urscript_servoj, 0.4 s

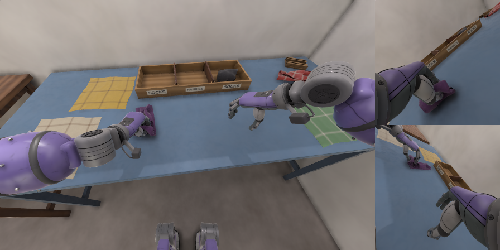R joints 77 70 -50 126 75 -60 5, 451 -191 102, 0 0 -100, 70 72 0, 62, tips 15 8 125, 21 86 125, 4 86 126, -13 86 122. L joints 77 67 -79 136 2 -60 79, 463 167 32, 30 -6 -95, -94 17 -31, 8, tips 16 -38 123, 21 -61 125, 4 -60 125, -13 -57 122. Torso joints 362. Base. Head 0 54. Camera 179 0 451, 59 0 -81, 0 -100 0
servoj([1.3524, 1.2196, -0.8643, 2.1965, 1.3098, -1.0498, 0.0838]) # right
rq_move(89) # right
set_thumb([0.015, 0.008, 0.125]) # right
set_index([0.021, 0.086, 0.125]) # right
set_middle([0.004, 0.086, 0.126]) # right
set_ring([-0.013, 0.086, 0.122]) # right
servoj([1.3420, 1.1642, -1.3821, 2.3678, 0.0324, -1.0505, 1.3841]) # left
rq_move(234) # left
set_thumb([0.016, -0.038, 0.123]) # left
set_index([0.021, -0.061, 0.125]) # left
set_middle([0.004, -0.060, 0.125]) # left
set_ring([-0.013, -0.057, 0.122]) # left
set_torso([0.362])
set_base([0.000, 0.000, 0.0000])
set_head([-0.0006, 0.9426])

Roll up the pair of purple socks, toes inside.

servoj([1.5398, 1.0738, -1.3128, 2.3050, 0.5281, -1.2488, 1.2113]) # left
rq_move(255) # left
set_thumb([0.017, -0.049, 0.119]) # left
set_index([0.020, -0.054, 0.123]) # left
set_middle([0.004, -0.056, 0.123]) # left
set_ring([-0.012, -0.056, 0.122]) # left
set_head([-0.0018, 0.9422])
